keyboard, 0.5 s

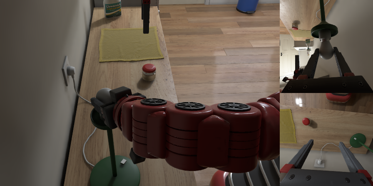R 17 415 778, 0 100 0, 5 0 -100, 80. L -77 423 436, -42 49 77, -88 -2 -47, 43. Camera 785, 0 68 73, 100 0 0

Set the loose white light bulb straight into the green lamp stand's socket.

R> s1 L> a1 r3 s1 q4 z15
